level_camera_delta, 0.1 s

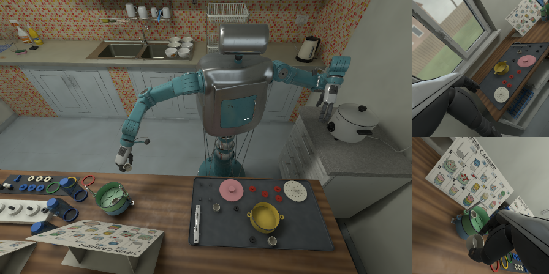R -412 812 529, -12 99 8, -44 1 -90, 18, tips 15 24 124, 15 69 125, 7 45 63. L 554 589 695, 0 100 0, 24 0 97, 96, tips 15 12 123, 21 -106 124, 4 -106 125. Base. Camera 991, 0 74 67, 100 0 0

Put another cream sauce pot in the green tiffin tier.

R445491497500514503485t501512497i502488497m500500500 L500500500 B500500500
